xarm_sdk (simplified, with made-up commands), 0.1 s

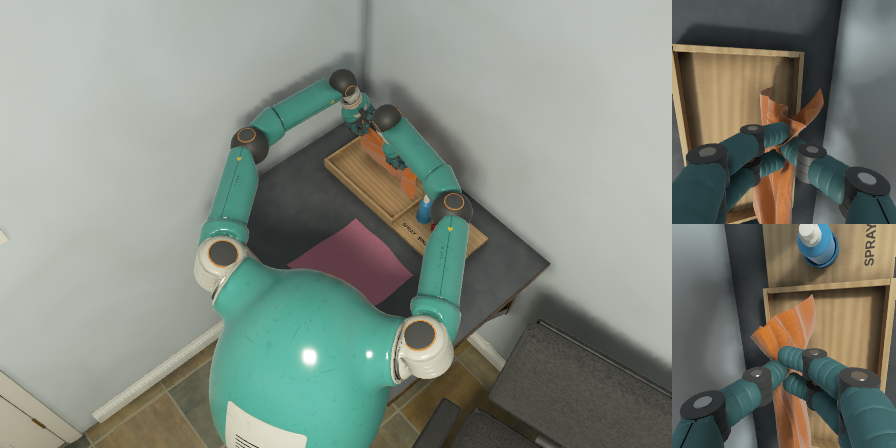R 646 14 178, 30 -16 -94, -84 42 -34, 0, tips 0 -6 146, 12 4 147, -12 6 147. L 718 166 177, 31 -15 -94, 84 -41 34, 0, tips 0 6 145, 12 -4 146, -12 -6 146. Base. Camera -445 -296 1550, 50 24 -83, 41 -91 -2
right.set_servo_cartesian([645.6, 13.6, 178.2, -160.0, -0.3, -116.8])
right.set_gripper_position(0)
right.move_thumb(0.0, -6.1, 145.9)
right.move_index(11.5, 3.7, 146.7)
right.move_middle(-11.5, 6.2, 147.1)
left.set_servo_cartesian([718.3, 165.9, 177.4, 159.8, 0.0, 64.1])
left.set_gripper_position(0)
left.move_thumb(0.0, 6.4, 145.1)
left.move_index(11.5, -4.0, 146.4)
left.move_middle(-11.5, -6.1, 145.8)
base.move(0.0, 0.0, 0.0)

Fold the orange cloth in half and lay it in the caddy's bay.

right.set_servo_cartesian([661.2, 9.0, 192.4, -156.4, 0.0, -116.8])
right.move_thumb(0.0, 16.3, 133.2)
right.move_index(11.5, -13.3, 138.5)
right.move_middle(-11.5, -11.8, 138.3)
left.set_servo_cartesian([734.4, 160.4, 191.7, 156.2, -0.2, 64.1])
left.move_thumb(0.0, -14.2, 132.9)
left.move_index(11.5, 11.8, 138.0)
left.move_middle(-11.5, 7.9, 138.7)
base.move(0.0, -0.1, 0.0)
